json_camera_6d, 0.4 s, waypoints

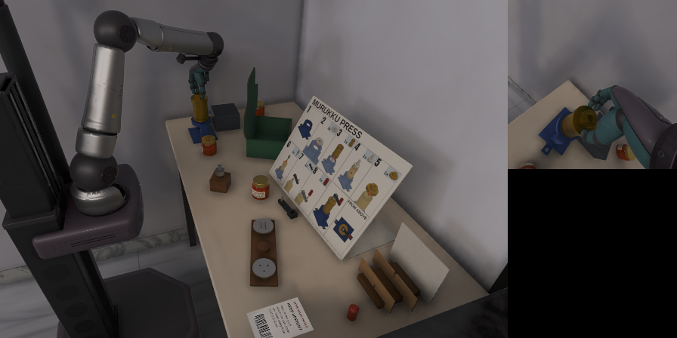R -209 -290 1315, -1 81 59, -52 -51 69, 47, tips 14 16 125, 24 78 125, 6 78 125, -10 41 65, -22 40 58. Base. Camera 731, 1 -81 -59
{"arm": {"position": [-0.209, -0.290, 1.315], "rotation": [-0.855, 0.297, -0.425, -0.518, -0.509, 0.687], "gripper": 0.047, "thumb": [0.014, 0.016, 0.125], "index": [0.024, 0.078, 0.125], "middle": [0.006, 0.078, 0.125], "ring": [-0.010, 0.041, 0.065], "little": [-0.022, 0.040, 0.058]}, "base": [0.000, 0.000, 0.000]}

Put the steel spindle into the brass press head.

{"arm": {"position": [-0.199, -0.311, 1.262], "rotation": [-0.855, 0.298, -0.425, -0.518, -0.509, 0.687], "gripper": 0.038, "thumb": [0.016, 0.025, 0.124], "index": [0.023, 0.073, 0.125], "middle": [0.006, 0.073, 0.125], "ring": [-0.010, 0.040, 0.066], "little": [-0.021, 0.039, 0.060]}, "base": [-0.001, 0.000, 0.000]}
